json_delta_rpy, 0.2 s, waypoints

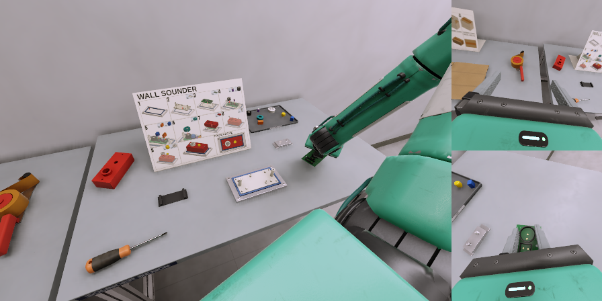R 360 -666 60, 26 -65 -71, -93 -37 1, 34. L 442 456 334, 83 -25 -50, -30 -95 -2, 110. Base. Head -34 43. Camera 122 -46 553, 61 -41 -68, -55 -83 0

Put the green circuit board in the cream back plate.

{"right": {"position": {"x": 5.0, "y": 18.3, "z": 3.5}, "rotation": {"roll": 0.4, "pitch": -0.2, "yaw": 10.0}, "grip": 0.00}, "left": {"position": {"x": -0.1, "y": 0.1, "z": 0.1}, "rotation": {"roll": 0.0, "pitch": -0.1, "yaw": 0.0}}}
